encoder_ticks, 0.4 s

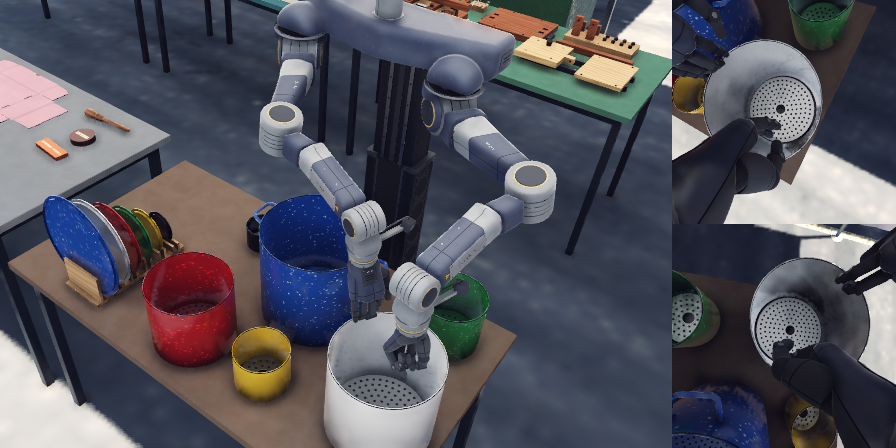R joints -35 82 -95 34 94 -81 8, 375 214 317, -36 -51 -78, 34 71 -62, 4, tips 51 87 77, 21 106 124, 4 106 125, -13 107 122, -30 109 99. L joints 56 87 -104 66 91 -80 -108, 507 453 322, 24 57 -79, 42 67 61, 30, tips 23 -76 100, 26 -120 117, 5 -121 123, -10 -38 59, -21 -37 54. Torso joints 722. Base. Camera 1255 737 1345, -63 -44 -64, -60 80 5
1650,2976,967,2434,3122,1131,2141,4,51,87,77,21,106,124,4,106,125,-13,107,122,-30,109,99,2685,3036,861,2795,3078,1143,819,30,23,-76,100,26,-120,117,5,-121,123,-10,-38,59,-21,-37,54,722,0,0,2048

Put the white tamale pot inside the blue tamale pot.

1628,2962,970,2404,3116,1142,2131,4,50,87,77,21,106,124,4,105,125,-13,107,122,-30,109,99,2682,3018,853,2777,3063,1158,792,31,23,-76,100,26,-120,117,5,-121,123,-10,-38,59,-20,-38,54,723,0,0,2048
